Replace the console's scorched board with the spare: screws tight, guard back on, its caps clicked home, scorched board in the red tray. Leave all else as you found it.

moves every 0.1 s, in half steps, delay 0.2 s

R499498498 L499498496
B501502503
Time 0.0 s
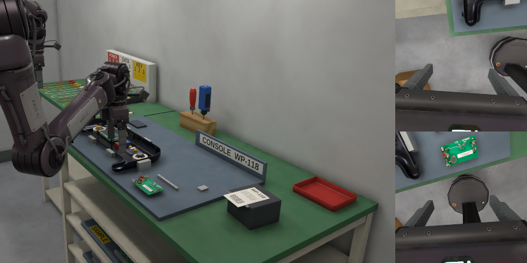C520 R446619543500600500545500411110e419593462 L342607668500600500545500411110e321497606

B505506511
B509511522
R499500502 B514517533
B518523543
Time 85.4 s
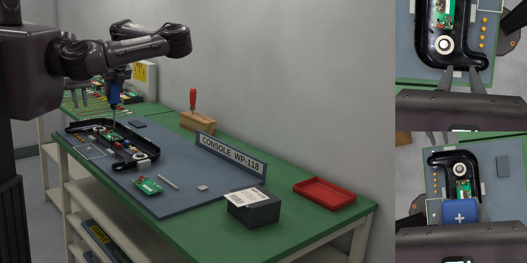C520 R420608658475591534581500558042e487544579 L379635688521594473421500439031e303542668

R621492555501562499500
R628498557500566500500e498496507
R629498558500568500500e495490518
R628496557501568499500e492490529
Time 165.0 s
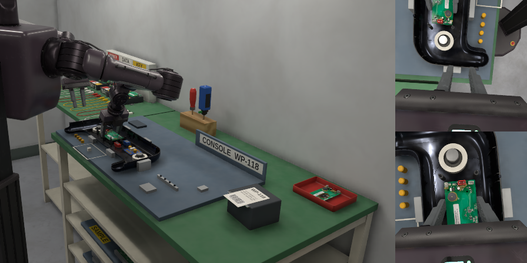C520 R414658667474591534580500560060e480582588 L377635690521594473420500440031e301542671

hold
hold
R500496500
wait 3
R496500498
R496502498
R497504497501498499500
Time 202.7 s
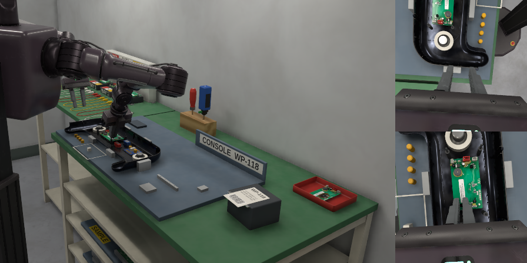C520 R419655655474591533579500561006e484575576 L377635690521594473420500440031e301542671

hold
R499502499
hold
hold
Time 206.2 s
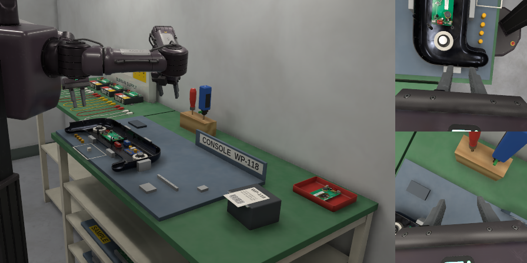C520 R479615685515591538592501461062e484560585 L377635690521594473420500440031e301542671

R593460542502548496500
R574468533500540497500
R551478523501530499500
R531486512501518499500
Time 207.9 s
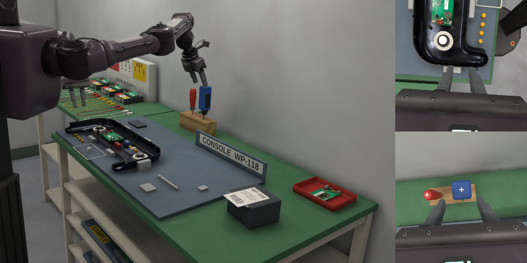C520 R510607699534591525560500420062e471548609 L377635690521594473420500440031e300542671

R521556514
R518550511
R512540508
R506526503
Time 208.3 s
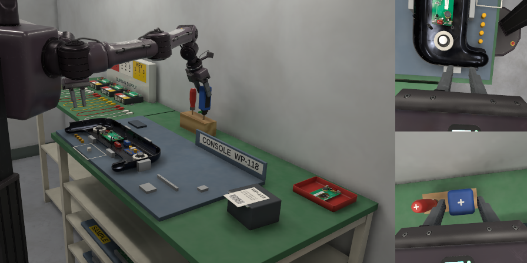C520 R515619702534591524558500419062e468553615 L377635690521594473420500440031e301542671

R501516499
hold
R496498496
hold
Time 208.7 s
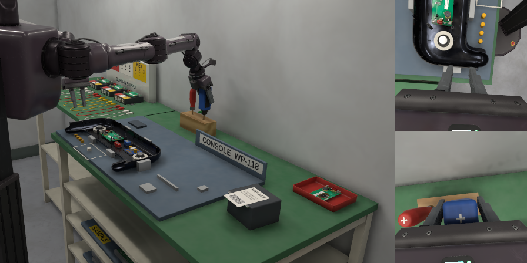C520 R518626704534591525559500419062e464557619 L377635690521594473420500440031e300542671

R495498494
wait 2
R495498494500500500460
R495498494500500500460
R495498494500500500460
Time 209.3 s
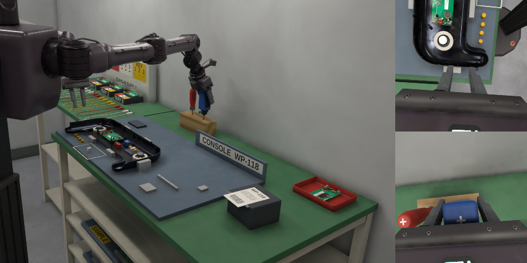C520 R518627705534591525559500419062e464557619 L377635690521594473420500440031e300542671

R495496494501500499460
R495496494501500499460
R496496493500500500490
R495492494500500500490
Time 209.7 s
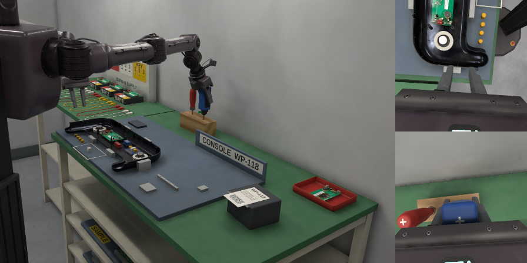C520 R518627705534591525559500419042e464558619 L377635690521594473420500440031e300542671

R495480494500500500490
R495460494
R493438493
R493428493
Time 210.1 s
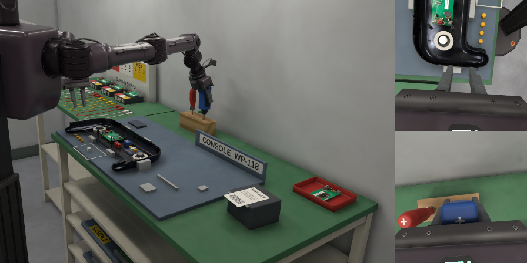C520 R518626705534591525559500419042e464557619 L377635690521594472420500440031e300542671

R493424493
R493436495
R492456494
R492476491
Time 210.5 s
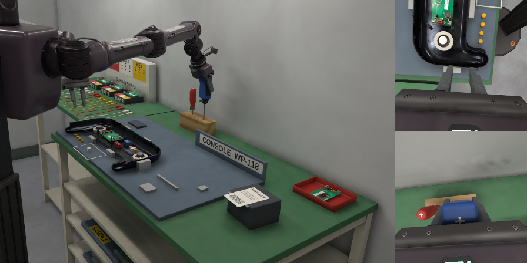C520 R518611704534591525559500419042e462550620 L377635690521594473420500440031e300542671

hold
R493496493
hold
hold
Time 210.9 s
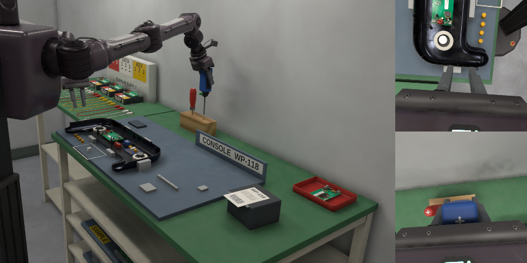C520 R518605705534591525559500419042e459548622 L377635690521594472420500440031e300542671

hold
hold
R482494481 L507494493497494494540
R466492472 L522488488493486487540
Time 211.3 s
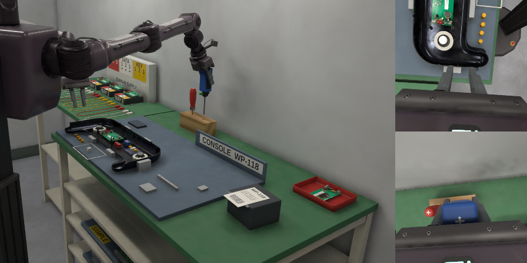C520 R518606705534591525559500419042e458548623 L377635690521594472420500440031e300542671

R451488461500498500500 L538482482491476478540
R437482458500496500500e542494448 L550476475488468473540
R418480459500488500500e535484446 L560472474486460467536
R400486459500478500500e527472450 L569466474482454460500
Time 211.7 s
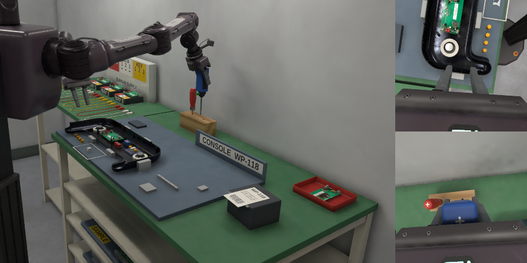C520 R513605700534591525559500419042e469548612 L382633688532590471427504432042e295546671

R387494466499468501500e517468454 L575462475480452455500
R377498473499458501500e510466464 L577460475480450455500
R372500477499450501500e507478472 L575462475480452458500
R372502477499448501500e506492480 L572462477482454460500
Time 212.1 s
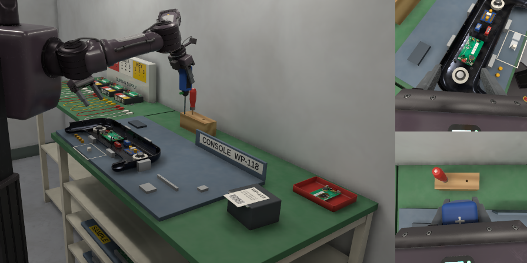C520 R492602692530590531571500429042e477542598 L398626682565573477456511411078e283558670

R372502477499448501500e503500492 L562466481486460464500
R371500478500448500500 L546472485488466470500
R373500478500450500500 L532480487491476478500
R382500479499454501500 L519486491493486487500
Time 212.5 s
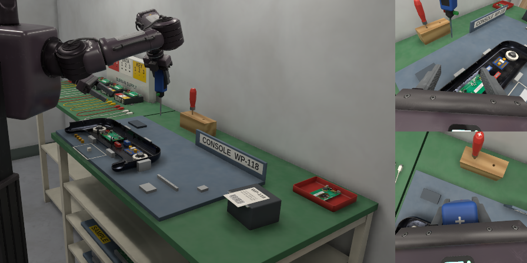C520 R465603687517590539592500460042e479540591 L414618678588548496492505400078e279572668

R402500482499462501500e491492517 L509494495496492493500
R420498487500468500500e491490517
R441498489500476500500e492496515 L507498499
R462498491500486500500e494498511 L517498498
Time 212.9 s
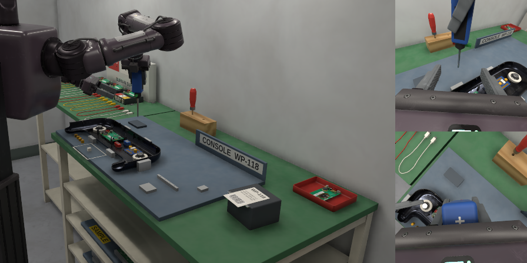C520 R443604683504591542599500490042e479540592 L419615676592538505505500400078e280578667

R482498495500492500500 L535498500
R494496497 L554498502
L555498504e558500512
L544498503
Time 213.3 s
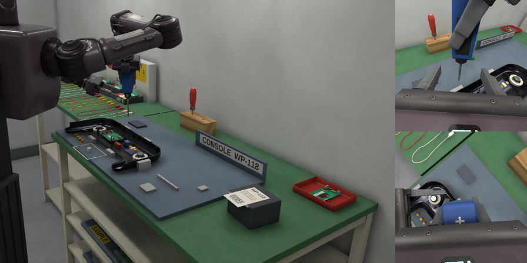C520 R432604681498591542600500506042e478539593 L423615676592538505506500400078e284579668

L524496508501500499500
L508498514
L498498518
L495498515
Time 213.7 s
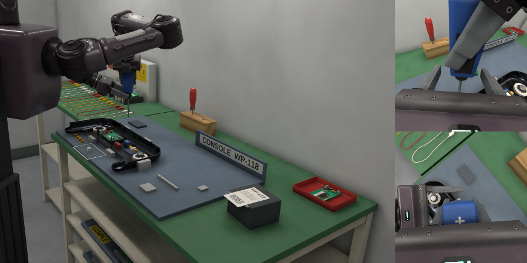C520 R432604681498591542600500506042e478539593 L434616678593538505506500400078e294579670

L495498513
hold
R497496497 L497498494
L496498484
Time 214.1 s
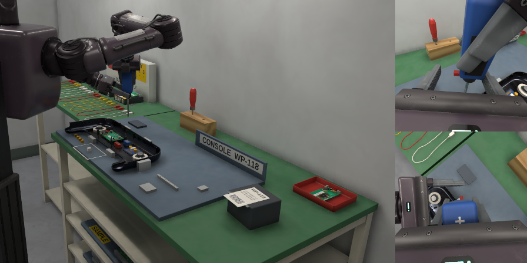C520 R432604681498591542600500506042e478539593 L434615681593537505506500400078e294579670

L481498479
L457498480
L444498484
L447498487e454494491
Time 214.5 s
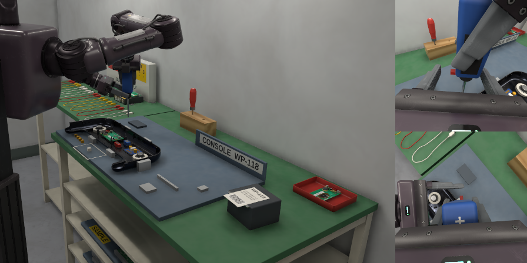C520 R432604681498591542600500506042e478539593 L433615679593537505506500400078e293579670

L459498489e468490495
L475498493
L487500495
hold
